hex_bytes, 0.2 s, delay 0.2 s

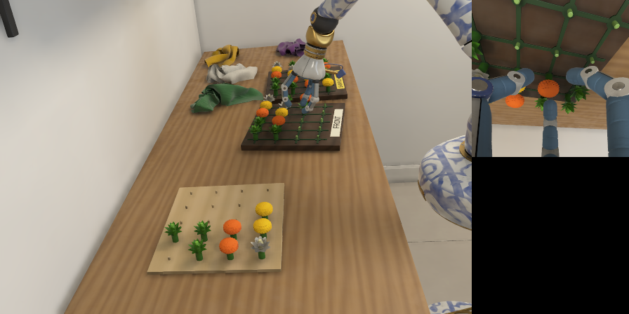R 121 563 1399, -32 95 2, -49 -14 -86, 42, tips 0 -29 146, 25 14 146, -25 14 147. Base. Camera 663, -5 45 89, 99 11 0

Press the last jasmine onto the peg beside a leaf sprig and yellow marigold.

8A9A478128098217F3B3A800800800800800800800800800800800800
